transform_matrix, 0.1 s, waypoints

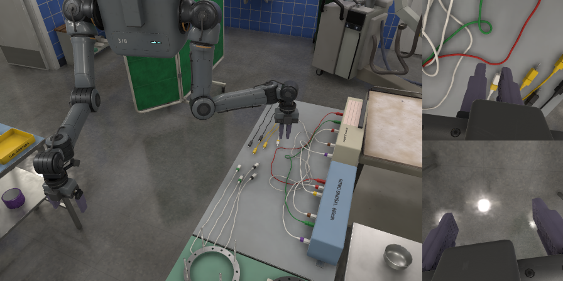R 585 -148 101, 0 0 -100, 0 -100 0, 94. L 60 578 86, 14 2 -99, 12 -99 0, 18. Base. Camera 1197 503 996, -75 -17 -65, -19 98 -3
right matrix: 1.000 0.000 0.000 0.585 0.000 -1.000 0.000 -0.148 0.000 0.000 -1.000 0.101; gripper: 0.094
left matrix: 0.983 0.120 0.141 0.060 0.119 -0.993 0.018 0.578 0.142 -0.001 -0.990 0.086; gripper: 0.018
base: 0.000 0.000 0.000

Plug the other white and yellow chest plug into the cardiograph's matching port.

right matrix: 1.000 -0.001 0.000 0.585 -0.001 -1.000 0.000 -0.149 0.000 0.000 -1.000 0.101
left matrix: 0.987 -0.082 0.141 0.015 -0.081 -0.997 -0.015 0.559 0.141 0.003 -0.990 0.085
base: -0.001 0.000 0.000
